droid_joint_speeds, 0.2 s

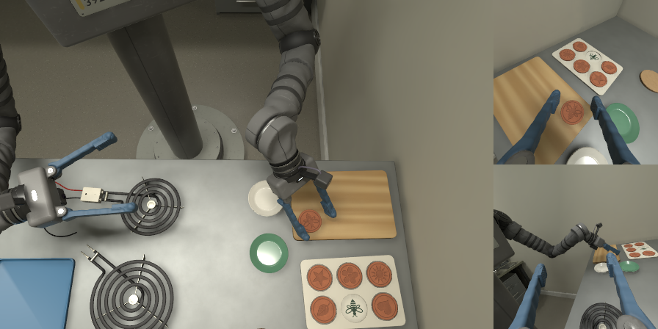R joints 4 24 8 118 -102 102 -80, 406 -136 228, 7 100 -7, 99 -8 -13, 124. L joints 28 21 -36 108 34 -107 -96, 628 190 61, 68 16 -71, 23 -97 1, 65. Camera 683 -4 826, -30 14 -94, 43 90 0

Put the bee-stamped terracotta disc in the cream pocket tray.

[0.00, 0.00, 0.00, 0.00, 0.00, 0.00, 0.00, 0.00, -0.02, 0.02, -0.02, -0.01, -0.03, 0.05, 0.00, 0.47]
